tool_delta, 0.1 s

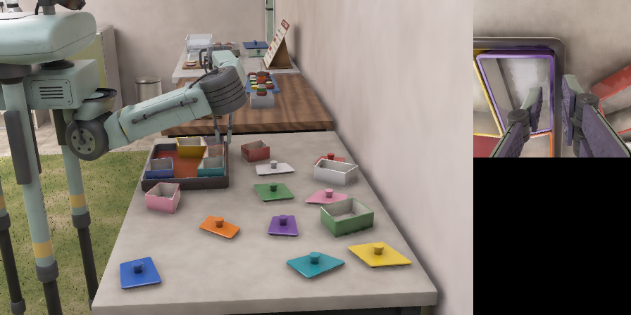R -60 520 1587, 1 100 0, 100 -1 2, 20. Base. Camera 1409, -1 35 94, 100 4 0

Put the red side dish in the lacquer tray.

R499510477501499498508
